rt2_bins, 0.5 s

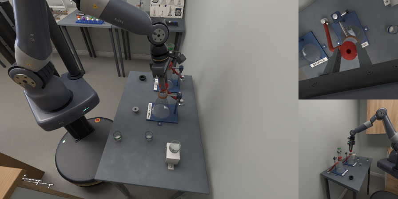R 405 398 220, 17 11 -98, 50 -87 -1, 35. Camera 688 43 627, -48 45 -75, 68 74 1

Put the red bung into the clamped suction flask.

0 130 128 115 128 128 128 201
